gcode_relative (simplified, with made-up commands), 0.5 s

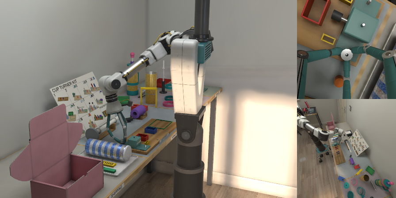R 416 -336 40, -26 2 -97, 18 98 -2, 21, tips 0 -17 199, 15 9 199, -14 9 198. Base. Camera -334 1516 869, 30 -91 -30, -95 -32 0

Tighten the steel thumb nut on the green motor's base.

G91 G1 X0.3 Y0.3 Z-0.2 A-13.9 B-6.4 C-59.2 S6.6
M100 (index) 0.3 -1.1 -0.2
M100 (middle) 0.4 -1.3 -0.9
